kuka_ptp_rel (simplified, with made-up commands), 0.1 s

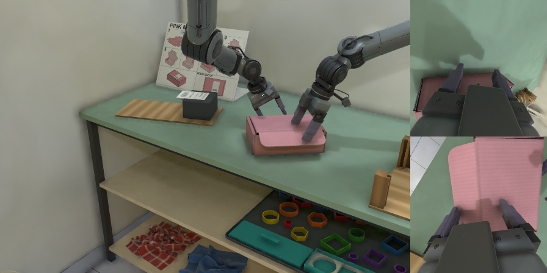R joints 34 36 -90 100 -37 -35 24, 276 -43 93, 4 36 -93, 98 19 12, 94. L joints 21 6 -28 53 -49 -39 78, 466 22 54, 7 -46 -88, 14 -87 47, 68. Torso joints 658. Base. Camera -987 218 686, 90 3 -44, 3 -100 -2

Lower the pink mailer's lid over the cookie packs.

R: PTP_REL {A1 0.01, A2 0.01, A3 0.21, A4 0.01, A5 -0.42, A6 0.19, A7 0.50}
L: PTP_REL {A1 -0.07, A2 0.00, A3 -0.01, A4 0.11, A5 0.01, A6 -0.04, A7 0.04}
